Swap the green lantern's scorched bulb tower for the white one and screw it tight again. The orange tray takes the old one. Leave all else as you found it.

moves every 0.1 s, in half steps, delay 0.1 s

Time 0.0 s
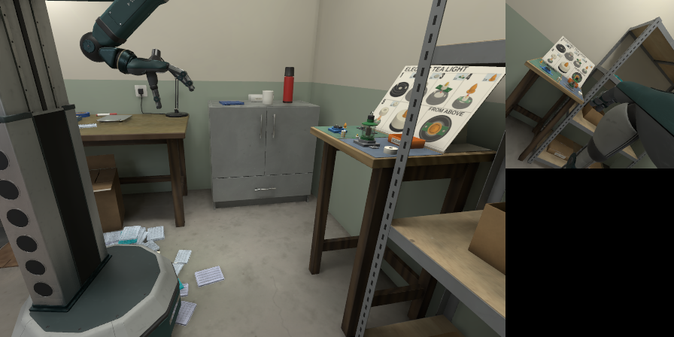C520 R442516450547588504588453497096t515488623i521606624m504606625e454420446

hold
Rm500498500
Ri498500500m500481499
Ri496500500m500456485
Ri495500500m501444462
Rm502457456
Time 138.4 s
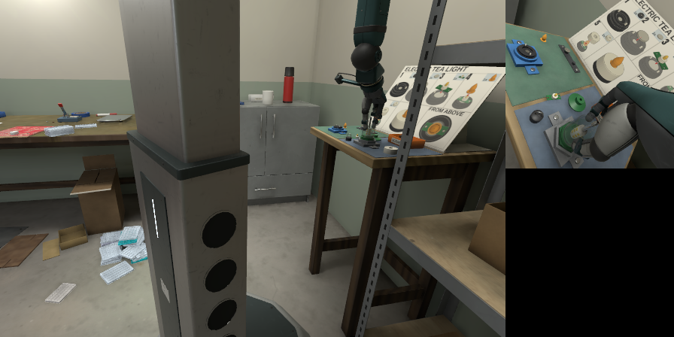C520 R600538464500600500581500559021t515522624i515571625m507544563e569398436

Rt500507499i501493499
Rt500502500i500498500
Rt500499500i500501500
Rt500497500i500503500
Rt500495500i500505500
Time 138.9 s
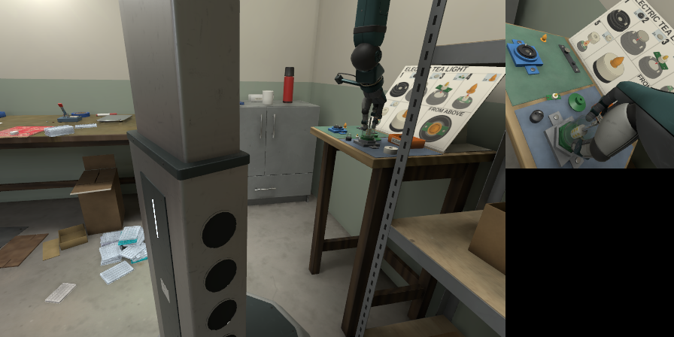C520 R600538464500600500581500559024t515520624i515574625m507544563e569398436

Rt500492500i500508500m500499505
Rt500494500i500506500m500500506
Rm500500507
Rm500500506
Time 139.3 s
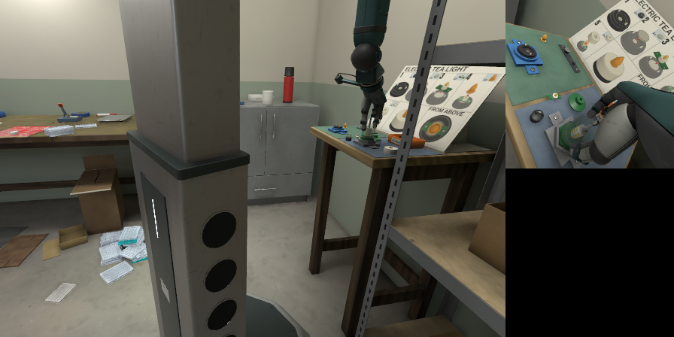C520 R600538464500600500581500559033t515514624i515580625m507544569e569398436

Rm500499505
R500498500
R500484500
R500466500
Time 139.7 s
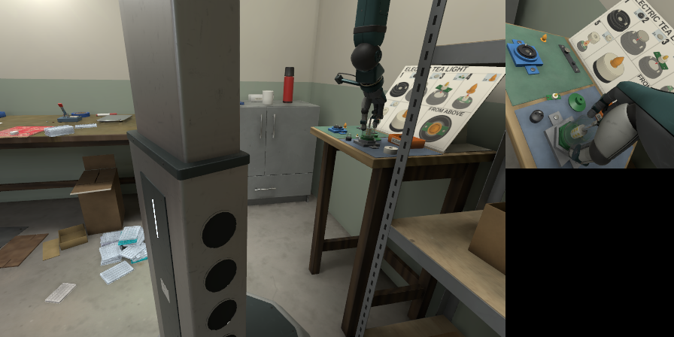C520 R600536464500600500581500559033t515513624i515580625m507543574e569397436

R503448501
R505440506t500505500i500495500
R515450519500498500500
R529470535i500495500
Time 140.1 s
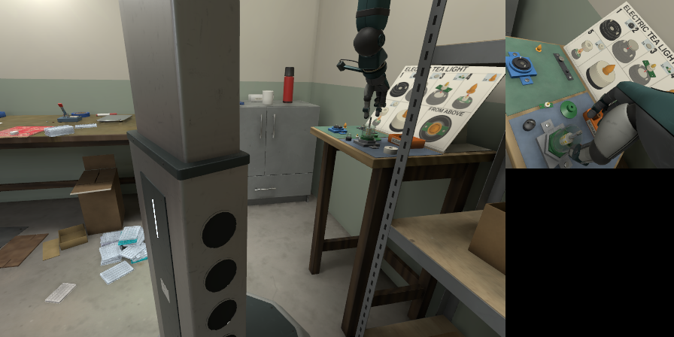C520 R602525466500600500580500560028t515517624i515576625m507543574e568387436

R545502552498496501500t500504500i500495500
R554530561t500504500
R547554556500498500500
R537562543502498499500i500497500
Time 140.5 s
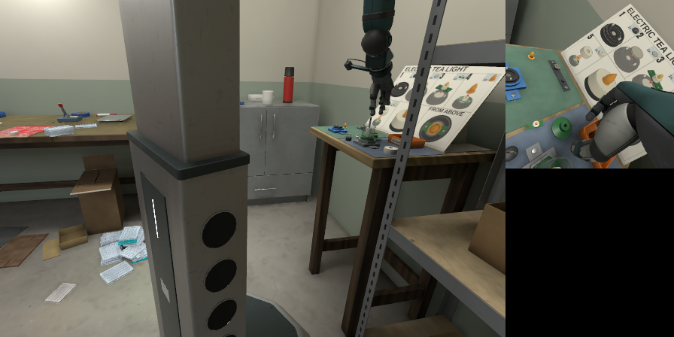C520 R611531477499600500579501561022t515520624i515572625m507543574e567395438

R520556526t501506499i501493499m500501498
R509540509t500501500i500499500m500501500
R501520502i500502500m500500501
hold
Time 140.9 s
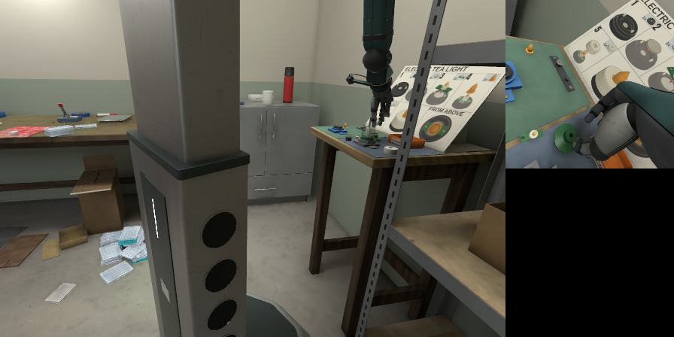C520 R614540480500600500579500562020t515523624i515571625m507543574e567406439

hold
hold
R502514499
R503528501
R500538500
